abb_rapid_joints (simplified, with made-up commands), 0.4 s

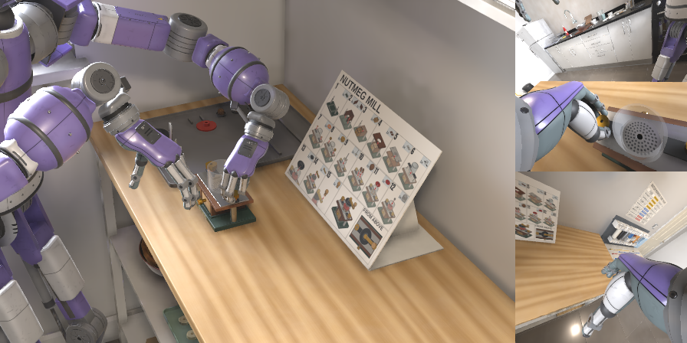R joints 89 50 -61 124 -122 96 -116, 457 -154 316, 0 0 -100, 100 0 0, 96, tips 15 -12 123, 21 106 124, 4 106 125, -13 107 122. L joints 76 47 -79 76 113 -71 -72, 442 191 90, -16 1 -99, 5 100 0, 22, tips 15 -28 124, 24 -63 126, 6 -65 126, -10 -40 66. Torso joints 516. Base. Camera 1050 -1219 1120, -31 79 -54, 93 36 0
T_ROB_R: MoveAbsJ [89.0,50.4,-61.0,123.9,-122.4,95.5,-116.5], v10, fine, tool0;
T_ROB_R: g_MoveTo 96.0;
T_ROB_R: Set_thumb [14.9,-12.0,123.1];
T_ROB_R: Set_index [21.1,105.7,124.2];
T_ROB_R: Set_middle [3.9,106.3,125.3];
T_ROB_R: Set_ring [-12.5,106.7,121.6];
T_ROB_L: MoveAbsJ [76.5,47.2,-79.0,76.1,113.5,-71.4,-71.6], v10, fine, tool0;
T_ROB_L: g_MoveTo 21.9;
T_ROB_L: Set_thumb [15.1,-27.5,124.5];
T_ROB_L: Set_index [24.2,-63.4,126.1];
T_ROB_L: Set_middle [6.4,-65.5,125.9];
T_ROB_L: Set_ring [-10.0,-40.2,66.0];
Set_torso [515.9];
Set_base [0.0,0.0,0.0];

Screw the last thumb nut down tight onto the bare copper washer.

T_ROB_R: MoveAbsJ [89.0,50.4,-61.0,123.8,-122.4,95.5,-116.5], v10, fine, tool0;
T_ROB_L: MoveAbsJ [78.2,41.0,-79.3,67.9,113.0,-82.5,-85.1], v100, fine, tool0;
T_ROB_L: g_MoveTo 3.6;
T_ROB_L: Set_thumb [17.7,-53.5,114.7];
T_ROB_L: Set_index [22.1,-50.0,120.1];
T_ROB_L: Set_middle [5.2,-52.7,119.8];
T_ROB_L: Set_ring [-10.0,-40.2,61.7];
Set_base [0.1,-0.1,0.0];
